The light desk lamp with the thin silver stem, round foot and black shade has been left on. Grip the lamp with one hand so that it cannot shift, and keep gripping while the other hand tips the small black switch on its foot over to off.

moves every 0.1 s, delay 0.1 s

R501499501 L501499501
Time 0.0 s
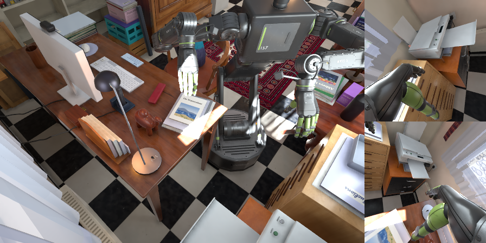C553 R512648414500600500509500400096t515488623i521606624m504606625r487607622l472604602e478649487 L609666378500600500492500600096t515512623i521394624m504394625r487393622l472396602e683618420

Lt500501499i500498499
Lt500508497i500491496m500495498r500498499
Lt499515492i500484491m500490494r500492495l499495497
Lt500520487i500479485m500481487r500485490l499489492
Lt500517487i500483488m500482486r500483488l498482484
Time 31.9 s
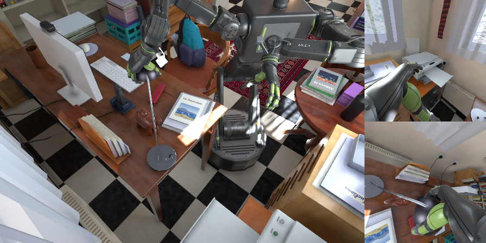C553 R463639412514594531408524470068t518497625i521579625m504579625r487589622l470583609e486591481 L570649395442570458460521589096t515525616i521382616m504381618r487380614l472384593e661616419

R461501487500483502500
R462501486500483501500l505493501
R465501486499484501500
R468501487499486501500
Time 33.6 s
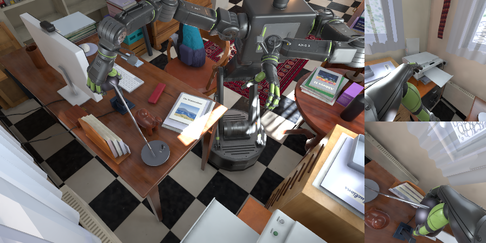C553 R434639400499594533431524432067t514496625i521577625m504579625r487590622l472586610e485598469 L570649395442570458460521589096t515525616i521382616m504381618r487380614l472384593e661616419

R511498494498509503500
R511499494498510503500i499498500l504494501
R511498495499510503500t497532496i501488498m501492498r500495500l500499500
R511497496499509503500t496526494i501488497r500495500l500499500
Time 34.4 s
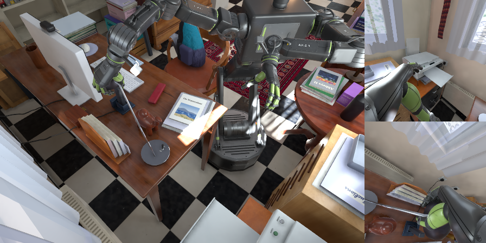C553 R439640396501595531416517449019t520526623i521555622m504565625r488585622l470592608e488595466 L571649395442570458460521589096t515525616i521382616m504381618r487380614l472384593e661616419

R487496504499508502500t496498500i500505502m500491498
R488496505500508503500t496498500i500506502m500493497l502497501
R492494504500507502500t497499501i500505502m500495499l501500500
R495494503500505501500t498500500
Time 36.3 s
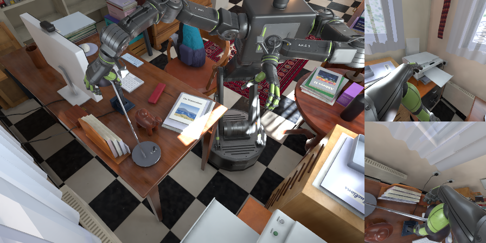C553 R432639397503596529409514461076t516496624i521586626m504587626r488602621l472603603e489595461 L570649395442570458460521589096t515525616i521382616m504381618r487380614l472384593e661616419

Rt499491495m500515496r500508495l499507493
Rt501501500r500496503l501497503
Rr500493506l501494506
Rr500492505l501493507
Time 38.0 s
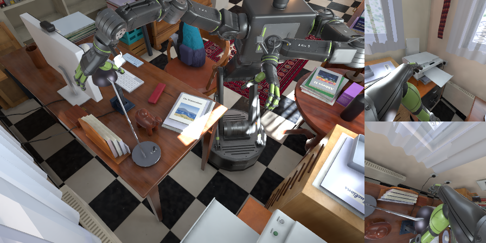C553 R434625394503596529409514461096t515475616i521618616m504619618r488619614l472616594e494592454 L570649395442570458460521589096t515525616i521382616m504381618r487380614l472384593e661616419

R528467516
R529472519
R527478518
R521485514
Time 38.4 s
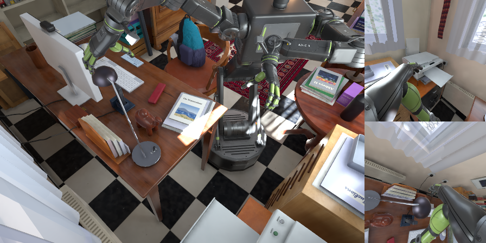C553 R446611402502596529409514461096t515475615i521618616m504619618r488619614l472616594e495583466 L570649395442570458460521589096t515525616i521382616m504381618r487380614l472384593e661616419

R513491508
R506495504
hold
hold
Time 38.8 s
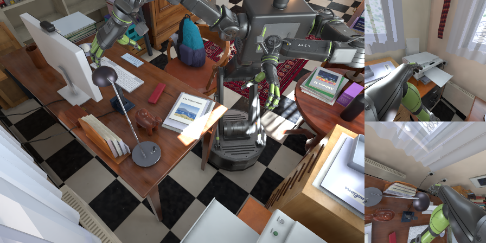C553 R449609404502596529409514461096t515475615i521618616m504619618r488619614l472616594e495582468 L570649395442570458460521589096t515525616i521382616m504381618r487380614l472384593e661616419

hold
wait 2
R502498501
R502498501
hold
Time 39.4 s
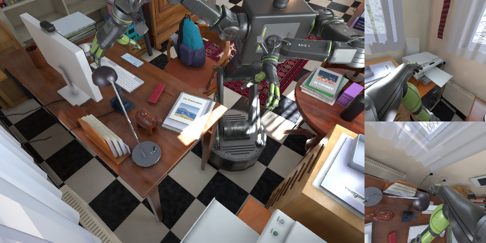C553 R450609404503596529409514461096t515475615i521618616m504619618r488619614l472616594e495581468 L570649395442570458460521589096t515525616i521382616m504381618r487380614l472384593e661616419

hold
hold
hold
hold
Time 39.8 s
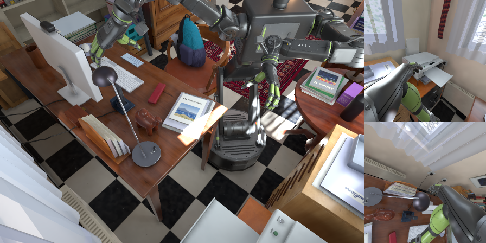C553 R450609404503596529409514461096t515475615i521618616m504619618r488619614l472616594e495581468 L570649395442570458460521589096t515525616i521382616m504381618r487380614l472384593e661616419

hold
hold
hold
hold
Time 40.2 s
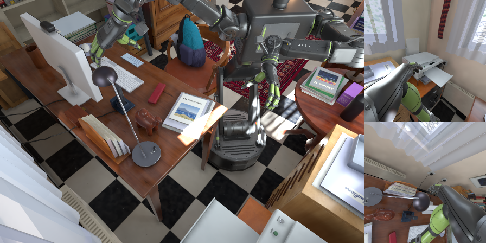C553 R450609404503596529409514461096t515475615i521618616m504619618r488619614l472616594e495581468 L570649395442570458460521589096t515525616i521382616m504381618r487380614l472384593e661616419

done
